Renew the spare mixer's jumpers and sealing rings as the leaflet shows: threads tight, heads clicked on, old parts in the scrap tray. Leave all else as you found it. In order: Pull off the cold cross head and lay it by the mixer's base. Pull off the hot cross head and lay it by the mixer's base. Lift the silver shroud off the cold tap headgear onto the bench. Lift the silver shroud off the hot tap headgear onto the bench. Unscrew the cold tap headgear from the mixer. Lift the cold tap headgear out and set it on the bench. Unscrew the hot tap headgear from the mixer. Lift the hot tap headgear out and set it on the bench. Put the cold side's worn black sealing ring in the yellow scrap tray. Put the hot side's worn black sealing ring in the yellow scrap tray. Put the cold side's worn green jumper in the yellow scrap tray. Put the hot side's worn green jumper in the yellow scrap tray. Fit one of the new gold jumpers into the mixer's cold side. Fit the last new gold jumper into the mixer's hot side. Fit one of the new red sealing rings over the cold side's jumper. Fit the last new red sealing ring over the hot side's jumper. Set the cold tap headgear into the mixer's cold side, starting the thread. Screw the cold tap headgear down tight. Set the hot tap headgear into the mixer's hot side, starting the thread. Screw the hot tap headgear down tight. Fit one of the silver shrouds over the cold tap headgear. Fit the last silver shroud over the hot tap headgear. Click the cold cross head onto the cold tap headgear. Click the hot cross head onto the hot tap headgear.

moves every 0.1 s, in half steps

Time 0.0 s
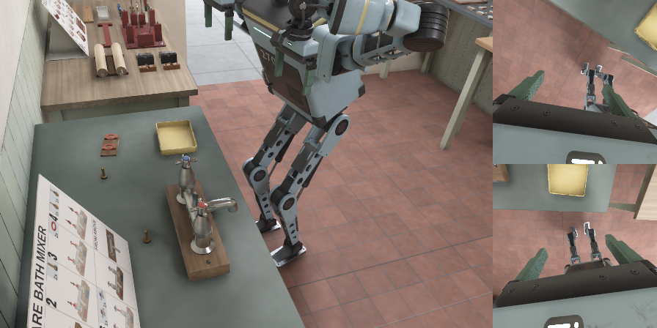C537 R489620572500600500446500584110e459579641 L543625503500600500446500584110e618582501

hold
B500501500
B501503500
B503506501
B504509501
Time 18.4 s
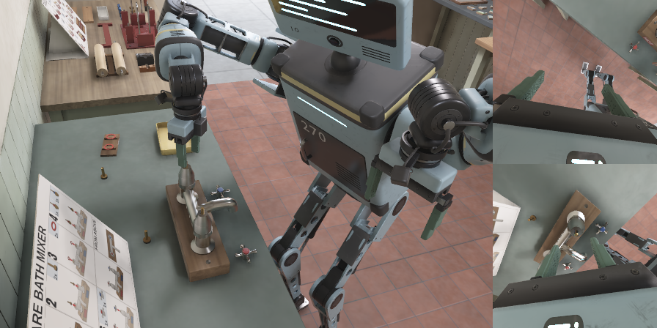C537 R475662466500600499541501591058e463599541 L578625382500600500439500579110e654582386

R479570519501520501500e489528512
R496582504501514499500e489532494
R499568499
R500552500500502500500
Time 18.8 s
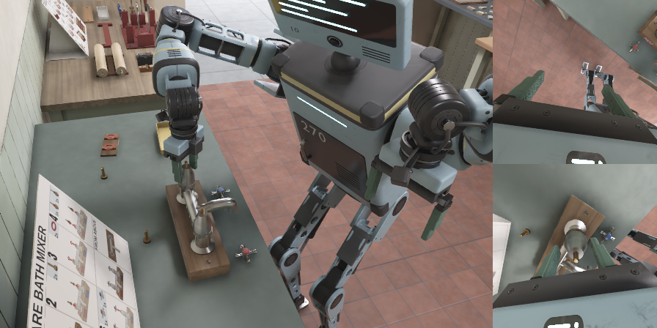C537 R474679467501600500549499587058e461605542 L578625382500600500439500579110e654582386

R500534500
R501518499
hold
R500500500
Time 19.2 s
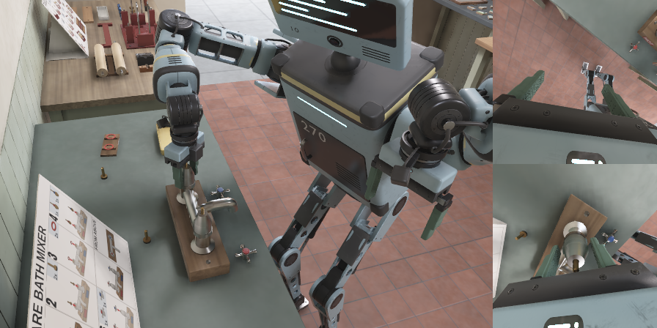C537 R474682467500600500549500587058e460608541 L578625382500600500439500579110e654582386

R500498500500500500495
hold
R500500500500500500495
hold
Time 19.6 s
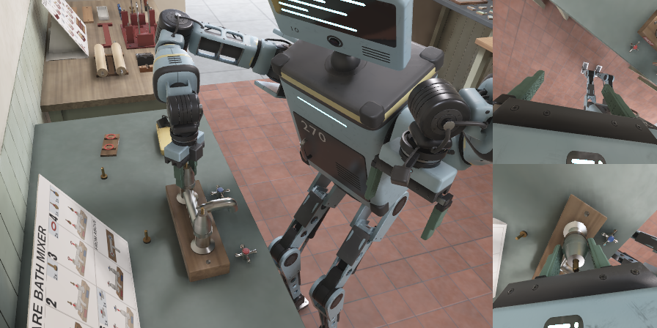C537 R474682467500600500549500587048e460608541 L578625382500600500439500579110e654582386

R500500500500500500495
hold
R500500500500500500495
hold
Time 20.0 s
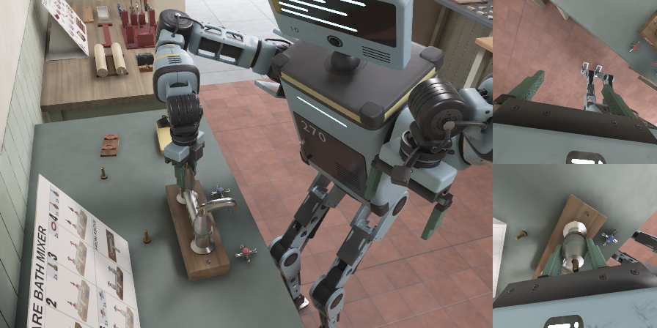C537 R474682467500600500549500587042e460608541 L578625382500600500439500579110e654582386

R500500500500500500495
hold
R500500500500500500504
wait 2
R500476500
R500450500
R500422500
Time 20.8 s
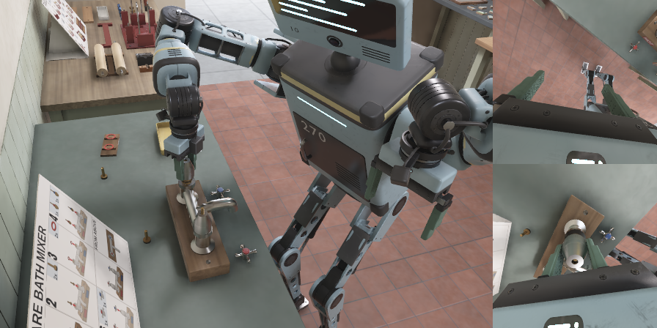C537 R474675467500600500549500587042e461606542 L578625382500600500439500579110e654582386

R497410505500502500500e515456516
R481428527500514500500
R463464552500526500500
R449512566500534500500
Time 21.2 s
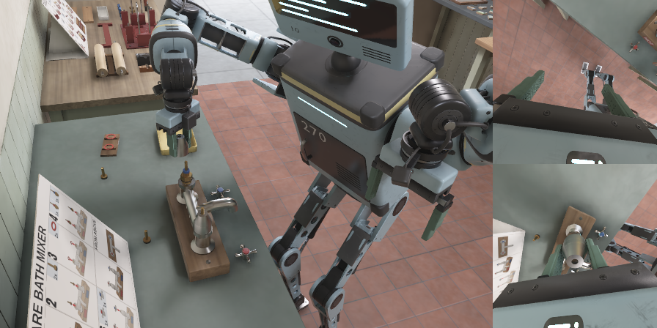C537 R468662475500600499560501580042e463600550 L578625382500600500439500579110e654582386

R445550573500538500500
R446568575500542500500
R446572572500546500500e505534563
R454582560500546500500e504534550
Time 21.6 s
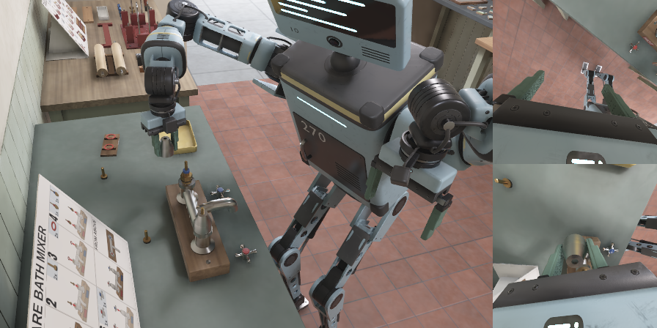C537 R456678491500600499583500555042e463608566 L578625382500600500439500579110e654582386

R466592546501542501500
R480596526501538501500
R492594509500532500500
R499580501500522500500
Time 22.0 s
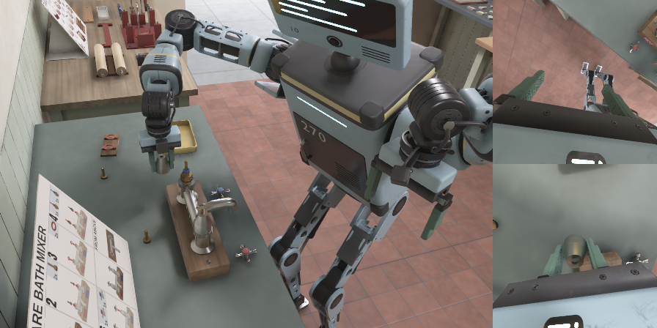C537 R453699496500600500595500531042e462617569 L578625382500600500439500579110e654582386

R500564500500516500500e493520483
R500546500e495512488
R500532500499504501500e496510490
R500516500
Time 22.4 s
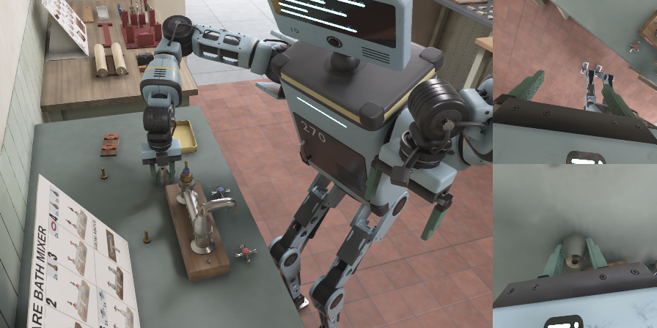C537 R453708496500600500597500526042e461621566 L578625382500600500439500579110e654582386

hold
hold
hold
R500500500500500500517
hold
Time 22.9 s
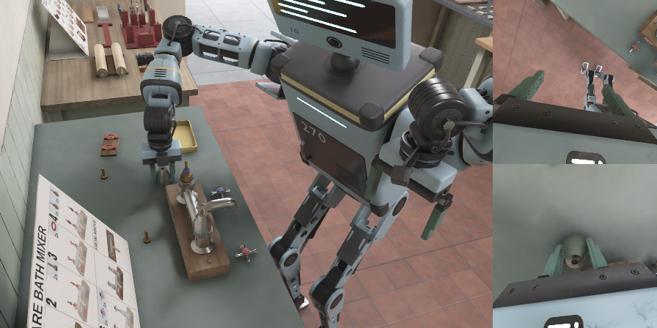C537 R453708496500600500597500526048e461621566 L578625382500600500439500579110e654583386

hold
hold
R500494500
R500464500
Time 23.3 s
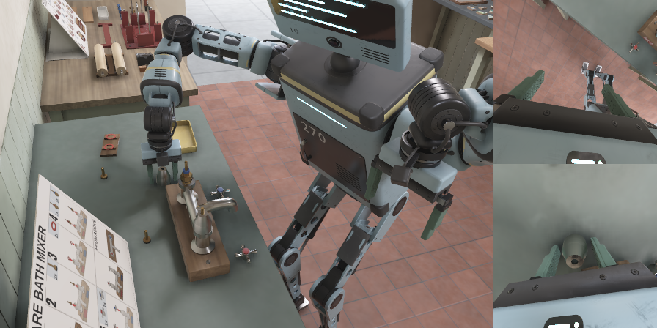C537 R453707496500600500597500526059e461621566 L578625382500600500439500579110e654583386

R500430500
R500402500500502500500
R501388499501506499500e513456518
R503382497501512499500e513454512
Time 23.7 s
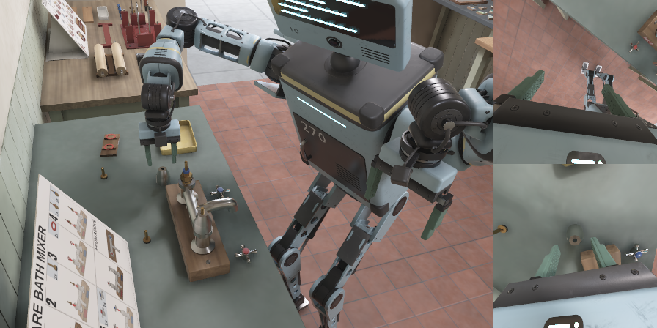C537 R453687496500600500597500523059e463614570 L578625382500600500439500579110e654582386

R506384489500514500500e511456501
R519402464501516499500e503456470
R532422431501520499500e497450436
R544454408501522499500e494454412
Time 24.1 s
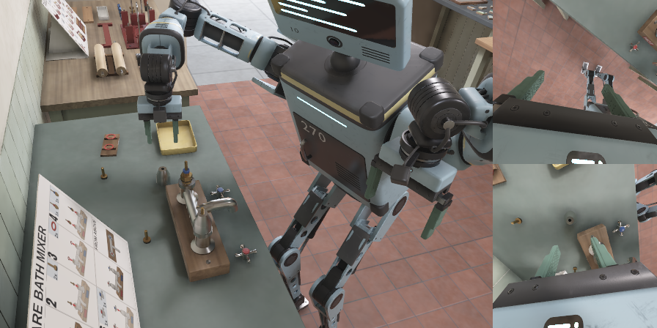C537 R457666488500600500599500510059e464604564 L578625382500600500439500579110e654582386

R549476395500522500500
R553488391500522500500
R553488394500522500500
R553486394500522500500e516476389
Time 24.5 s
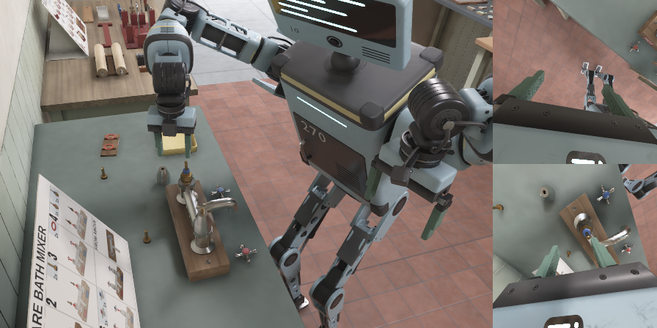C537 R468661465500600500600500493059e464597541 L578625382500600500439500579110e654582386

R553486391500522500500e525478390
R552488393500522500500e532484391
R550490394500520500500e537492395
R550494394497518500500e541500399
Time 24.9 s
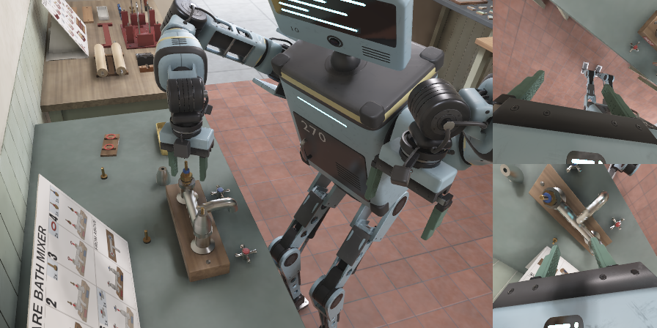C537 R479659440500600501597500477059e471593516 L578625382500600500439500579110e654582386

R548508401497518500500
R534546430500516500500
R518582463500512500500
R504588486499508501500
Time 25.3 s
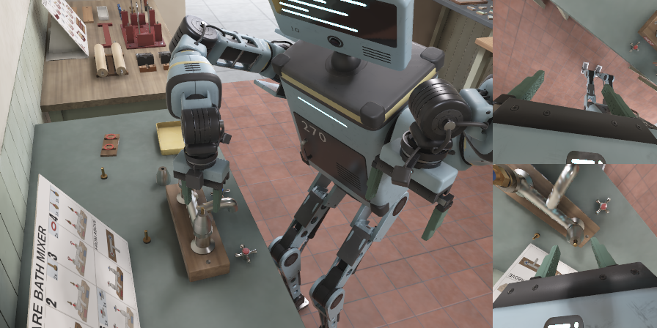C537 R487668424500600501594500465059e478599500 L578625382500600500439500579110e654582386

R499576499
R499556501
R500540500499500499495
R500522500
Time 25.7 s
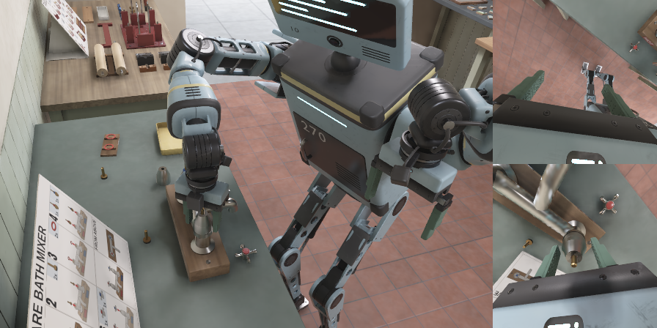C537 R487681424500600500593500464058e476605498 L578625382500600500439500579110e654582386

R499508501500500500495
R499500501500500500495
hold
R500498500500500500495
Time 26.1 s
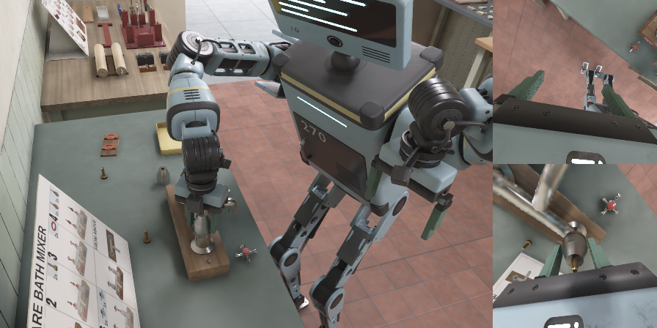C537 R487682424500600500593500464049e476606498 L578625382500600500439500579110e654582386

hold
R500500500500500500495
hold
R500500500500500500495
hold
R500500500500500500495
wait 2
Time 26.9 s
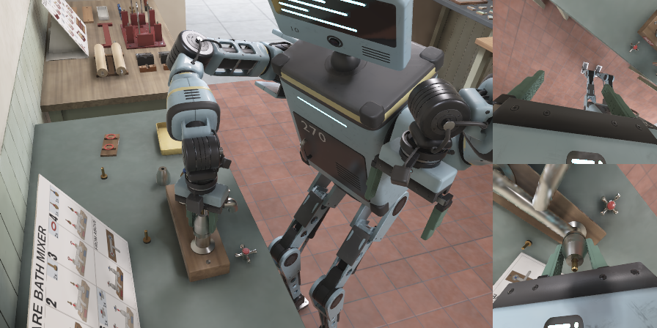C537 R487682424500600500593500464042e476606498 L578625382500600500439500579110e654582386

R500478500
R500450500
R500422500e512456511
R496408504500502500500
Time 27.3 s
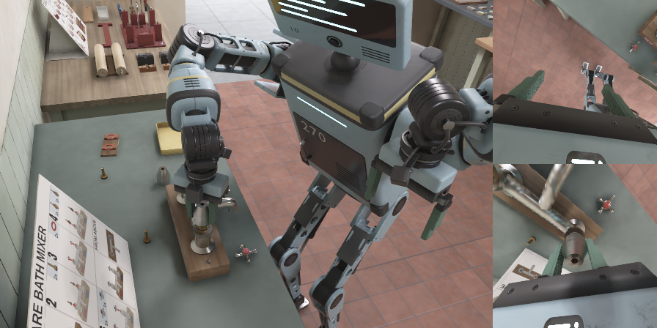C537 R487672424500600500593500464042e477601499 L578625382500600500439500579110e654582386

R476424521500510500500
R452458540500520500500
R433506554500526500500
R424540559500532500500
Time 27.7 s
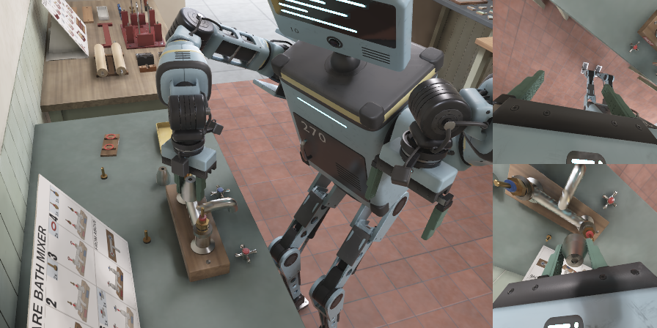C537 R478663432500600499588500452042e474596508 L578625382500600500439500579110e654582386

R423558561501536499500
R424558559500536500500
R424560559501536501500e473522548
R423560561501538501500e478520544
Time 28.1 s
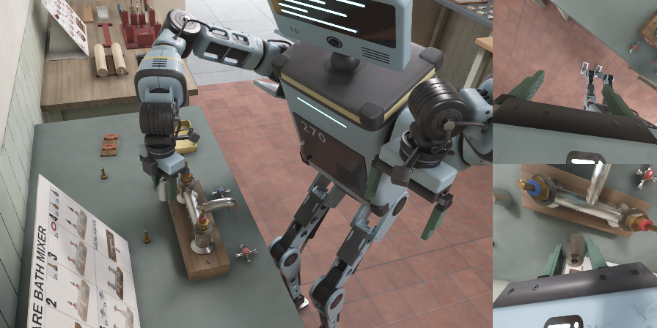C537 R461676446500600500571500430042e466601520 L578625382500600500439500579110e654582386

R427564557500536500500
R435572553500534500500
R451580538500530500500
R470582524500524500500
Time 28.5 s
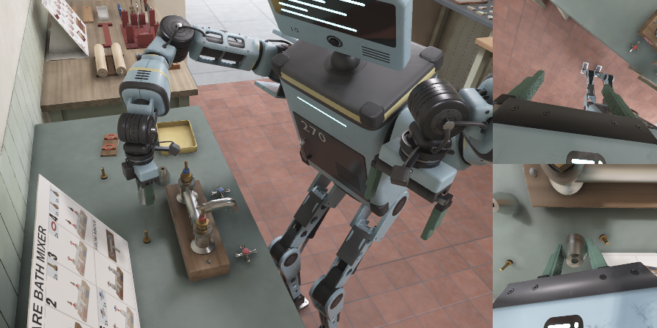C537 R447692457500600500550500414042e462609527 L578625382500600500439500579110e654582386

R485576510500518500500e488552505
R494562502499512501500
R500546500500506503500
R500530500501504501500
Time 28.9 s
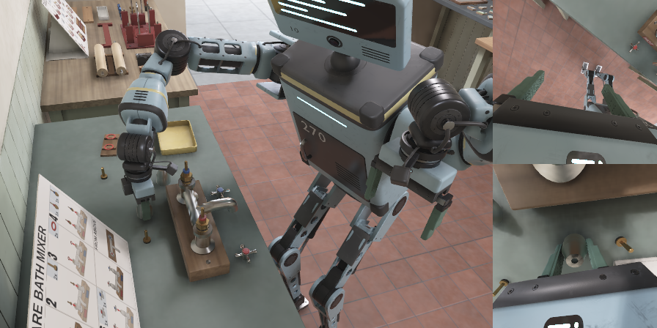C537 R445706458500600500542500409042e460618527 L578625382500600500439500579110e654582386

R500516500
R500504500
hold
hold
R500500500500500500517
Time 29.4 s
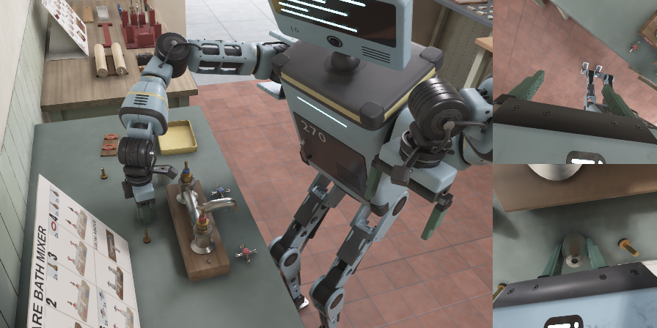C537 R445708458500600500541500409042e460619526 L578625382500600500439500579110e654582386

hold
hold
hold
R500482500
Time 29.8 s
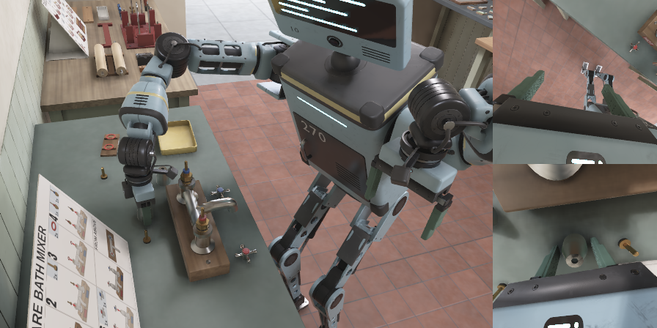C537 R445708458500600500541500409059e460619526 L578625382500600500439500579110e654582386

R500448500
R500414500500506500495
R501394501500520500500
R503384500500540500495
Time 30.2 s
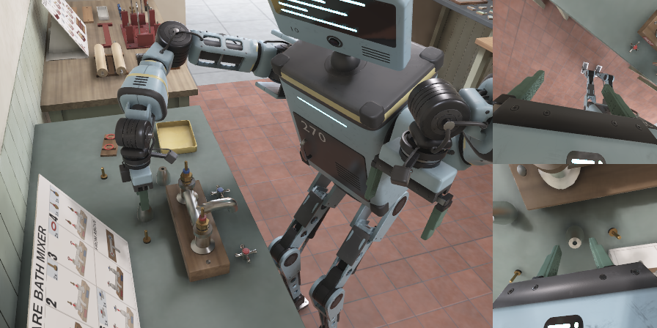C537 R445691458500600500534500406054e461610530 L578625382500600500439500579110e654582386

R501384501501558499500e516438512
R511390503501568499495e522432510
R532400509501572499500e523436517
R560428519501574499500e520448528
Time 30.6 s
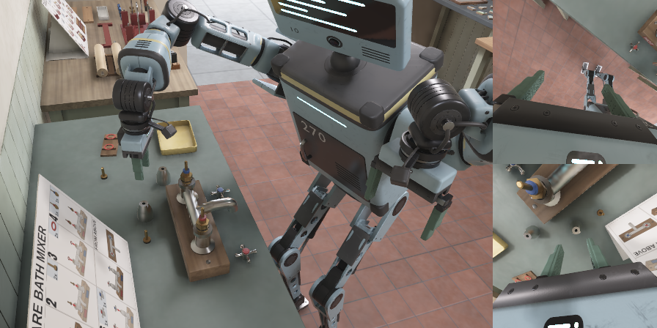C537 R448667459500600500486500401045e465596533 L578625382500600500439500579110e654582386

R583462528500572500500e509470540
R590486532500564500500e498496540
R583496528501550499500e498498531
R567506521501536499500
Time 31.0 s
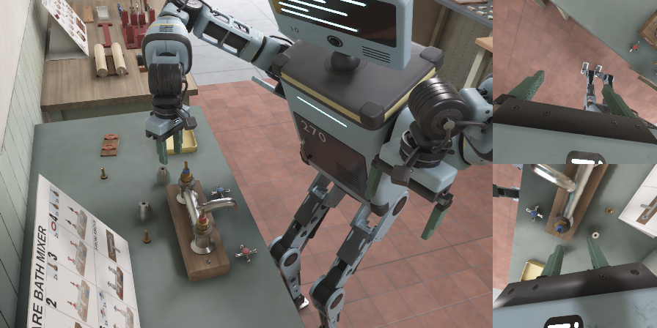C537 R467661465500600500442500419045e466592541 L578625382500600500439500579110e654582386

R547512514500524500500
R529514509501514499500
hold
hold
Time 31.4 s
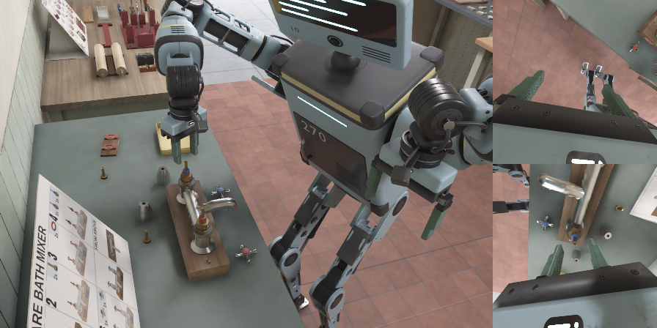C537 R474663467500600500432500426045e467591542 L578625382500600500439500579110e654582386

R500502500500500500500
hold
hold
R499524501
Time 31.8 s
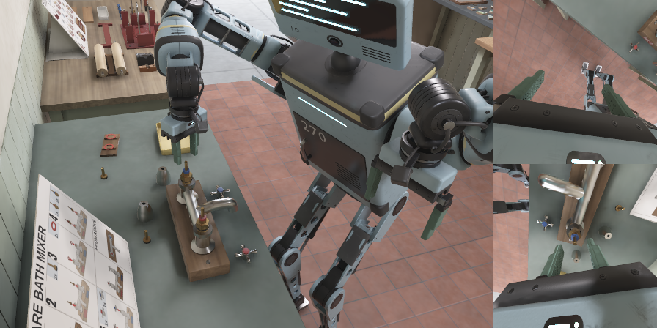C537 R474664467500600500432500426045e467591542 L578625382500600500439500579110e654582386

R498548504
R500558503
R500554500
R500546500
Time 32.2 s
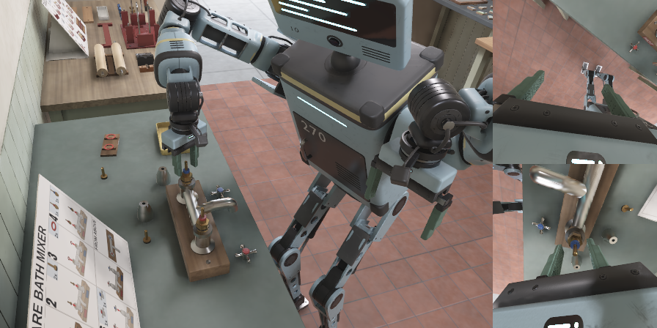C537 R474675468500600500432500426045e465596540 L578625382500600500439500579110e654582386

R499532499
R500516500
R500506500
hold
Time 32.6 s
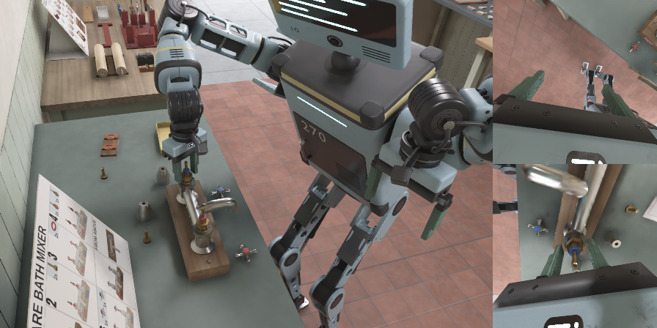C537 R474680468500600500432500426045e464598539 L578625382500600500439500579110e654582386

R500500500500500500460
R500500500500500500460
R500500500500500500462
hold
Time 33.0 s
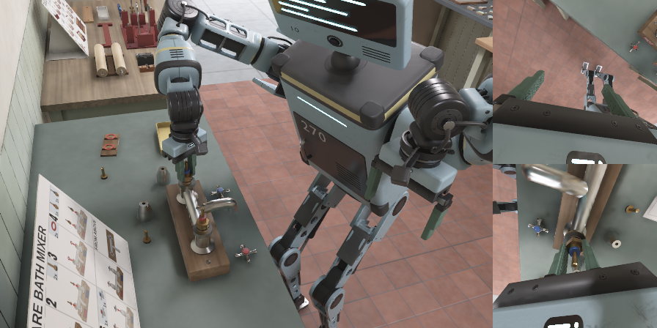C537 R474680468500600500432500426027e464598539 L578625382500600500439500579110e654582386

hold
hold
R500500500499454499500
R500500500499408499500e496512504
R500498500500390500500
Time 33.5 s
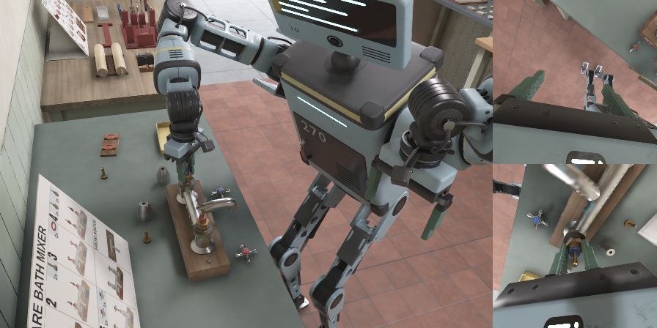C537 R474680468501600500461500408026e463600540 L578625382500600500439500579110e654582386

R500498500499390501500
R500498500499390501500
R500498500499390501500e496512504
R500498500499392501500
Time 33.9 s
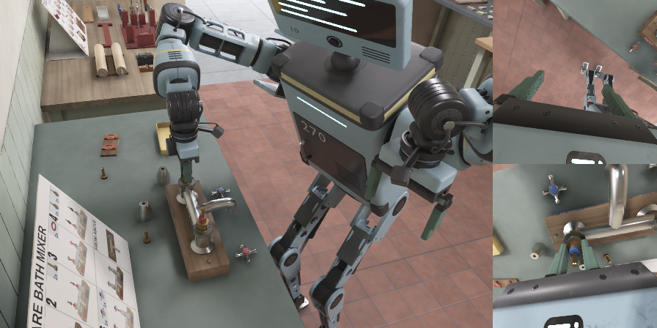C537 R474680468500600500542500409026e462603541 L578625382500600500439500579110e654582386

R499498501500392500500
R499498501500390500500e497510503
R499498501500390500500
R499498501500392500500
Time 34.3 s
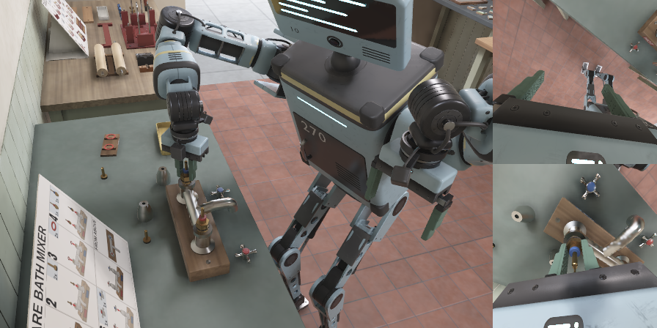C537 R474680467500600501595500470026e461606541 L578625382500600500439500579110e654582386

R499498501500392500500e497510503
R499498501500392500500
R499498501499390499500e498506504
R499498501499390499500
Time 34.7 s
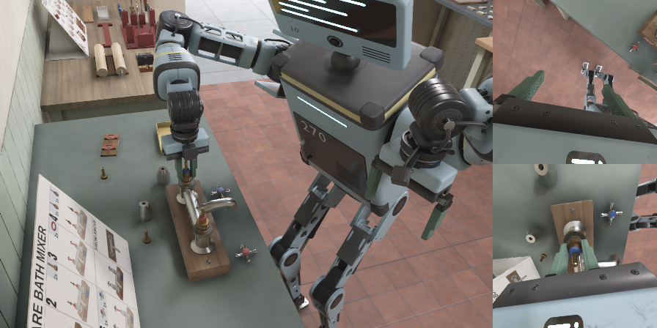C537 R474679467500600500586500550026e460608542 L578625382500600500439500579110e654582386

R499498501500390500500
R499498501500390500500
R499498501500390500500e498506504
R499498501500392500500
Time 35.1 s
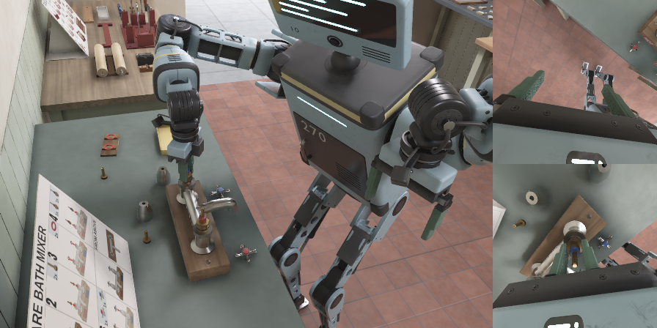C537 R474679468500600500520500598026e459611542 L578625382500600500439500579110e654582386

R499498501500392500500
R497498500500392500500e497508503
R497498500500392500500
R497498500500392500500e498504504
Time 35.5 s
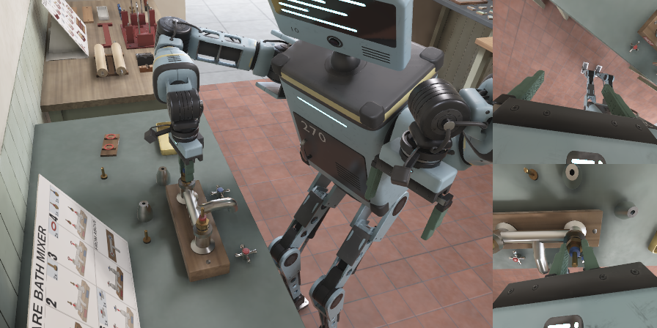C537 R474679468500600500442500582026e459613542 L578625382500600500439500579110e654582386

R497498500500390500500
R497498500500390500500
R497498500500398500500e498506504
R497498500500436500500
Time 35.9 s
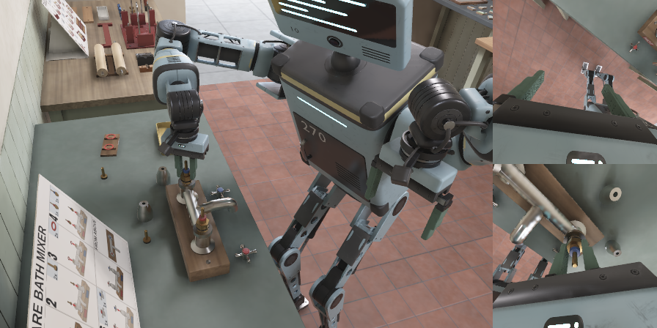C537 R474679468500600500401500514026e459615543 L578625382500600500439500579110e654582386

hold
hold
hold
R497498500500500500515
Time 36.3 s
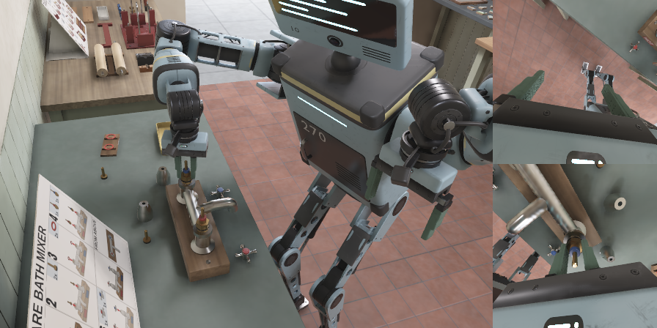C537 R474679468500600500400500504026e459615543 L578625382500600500439500579110e654582386

hold
hold
hold
R503500500500524500500
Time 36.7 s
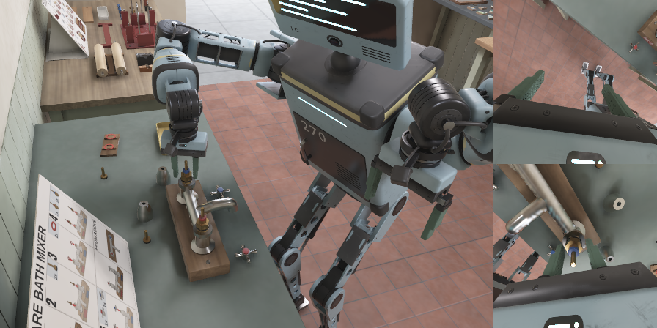C537 R473679468500600500400500506041e459615543 L578625382500600500439500579110e654582386

R503500500500566500500e501492499
R500500500500596500500
R500500500500604500500
R500502500499602499500e501490501
